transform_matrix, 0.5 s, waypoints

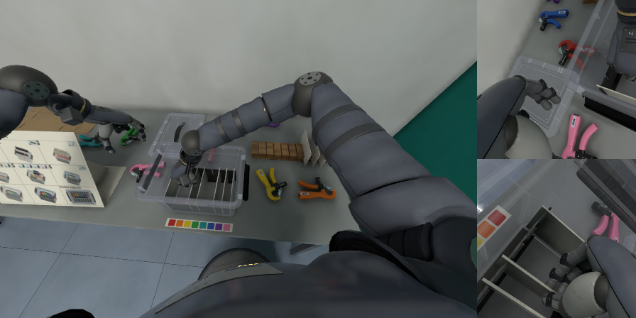R 436 89 79, -7 -22 -97, 26 94 -23, 0, tips 15 34 126, 21 47 121, 4 46 119, -10 40 66, -21 39 59. L 532 244 245, -11 15 -98, -61 77 19, 75, tips 15 -2 124, 24 -92 125, 6 -92 125, -10 -40 66, -21 -39 59. Base. Camera 121 -17 621, 57 -14 -81, -24 -97 0
right matrix: -0.964 0.255 -0.069 0.436 0.264 0.939 -0.220 0.089 0.009 -0.231 -0.973 0.079; gripper: 0.000; thumb: 0.015 0.034 0.126; index: 0.021 0.047 0.121; middle: 0.004 0.046 0.119; ring: -0.010 0.040 0.066; little: -0.021 0.039 0.059
left matrix: -0.787 -0.607 -0.111 0.532 -0.617 0.772 0.151 0.244 -0.006 0.187 -0.982 0.245; gripper: 0.075; thumb: 0.015 -0.002 0.124; index: 0.024 -0.092 0.125; middle: 0.006 -0.092 0.125; ring: -0.010 -0.040 0.066; little: -0.021 -0.039 0.059
base: 0.000 0.000 0.000

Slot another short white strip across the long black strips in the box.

right matrix: -0.964 0.256 -0.070 0.436 0.265 0.938 -0.221 0.088 0.009 -0.232 -0.973 0.078; gripper: 0.012; thumb: 0.015 0.027 0.125; index: 0.021 0.052 0.124; middle: 0.003 0.052 0.123; ring: -0.010 0.041 0.066; little: -0.021 0.039 0.060
left thumb: 0.015 -0.002 0.125; index: 0.023 -0.091 0.126; little: -0.021 -0.039 0.060
